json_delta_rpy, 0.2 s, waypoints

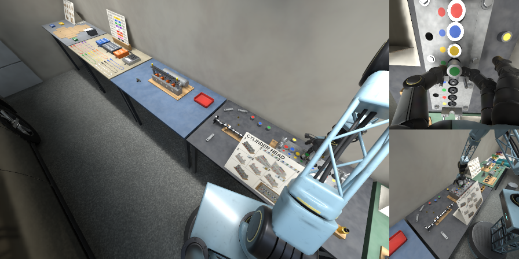R 592 -298 141, 0 0 -100, 93 -37 0, 28, tips 0 -27 176, 30 94 176, 0 25 178, -30 94 176. Base. Camera 8 228 938, 54 20 -82, 35 -94 0

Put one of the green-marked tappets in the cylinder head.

{"arm": {"position": {"x": -1.9, "y": -1.6, "z": -3.1}, "rotation": {"roll": 3.8, "pitch": -1.8, "yaw": 0.4}, "grip": 0.09, "thumb": {"thumb_x": 0.0, "thumb_y": 10.2, "thumb_z": -2.9}, "index": {"index_x": 0.0, "index_y": 0.5, "index_z": -0.4}, "middle": {"middle_x": 0.0, "middle_y": -14.4, "middle_z": -4.8}, "ring": {"ring_x": 0.0, "ring_y": 0.1, "ring_z": -0.1}}, "base": {"forward": -0.1, "left": 0.0, "turn_left": 0.0}}
